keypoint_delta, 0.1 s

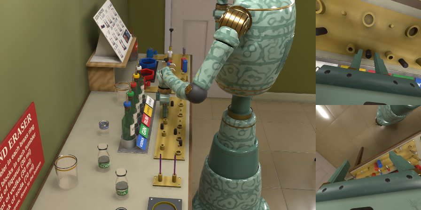R 374 718 2165, 1 100 -1, -41 0 -91, 110. L 43 986 1642, 1 100 0, -8 0 -100, 32. Base. Camera 1011, 0 50 87, 100 -1 0

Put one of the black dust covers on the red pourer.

R500500500 L500500499502500520499500483 B500500500
